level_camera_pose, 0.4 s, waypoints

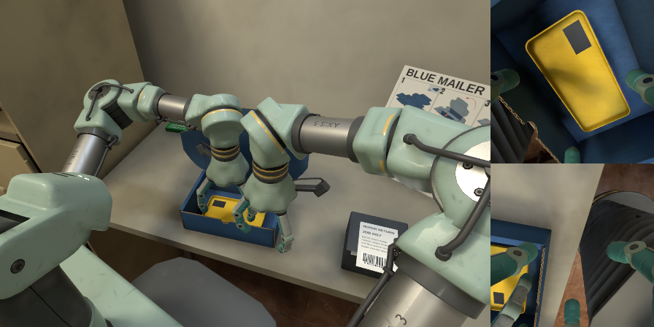R 27 493 383, 0 100 0, -58 0 -82, 77, tips 0 -46 146, 41 23 147, -40 23 147. L -59 540 503, 0 100 0, 28 0 96, 114, tips 0 65 146, 56 -33 147, -56 -33 147. Base. Camera 615, -3 64 77, 100 5 0
R507623346500600500442500418077t500500500i500500500m500500500 L485635376500600500528500596114t500500500i500500500m500500500 B500500500

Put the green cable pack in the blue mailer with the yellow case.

Rt500500501 L485627375499600500526500596115
